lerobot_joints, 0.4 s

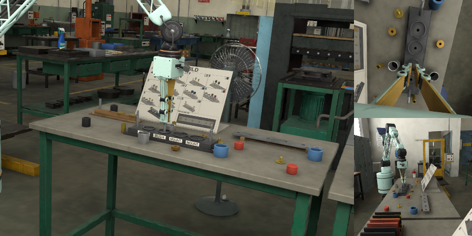R joints 60 37 101 0 42 -150, 420 -667 94, 0 0 -100, -100 0 0, 10. Torso joints 83. Base. Camera -1049 -1403 481, 88 41 -23, 44 -90 8
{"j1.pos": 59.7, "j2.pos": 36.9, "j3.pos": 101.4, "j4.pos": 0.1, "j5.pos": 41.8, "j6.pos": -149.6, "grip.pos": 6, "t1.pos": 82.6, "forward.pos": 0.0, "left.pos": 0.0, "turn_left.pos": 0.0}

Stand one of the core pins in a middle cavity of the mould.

{"j1.pos": 59.6, "j2.pos": 37.5, "j3.pos": 101.7, "j4.pos": 0.0, "j5.pos": 40.8, "j6.pos": -149.5, "grip.pos": 0, "t1.pos": 82.6, "forward.pos": 0.0, "left.pos": 0.0, "turn_left.pos": 0.0}
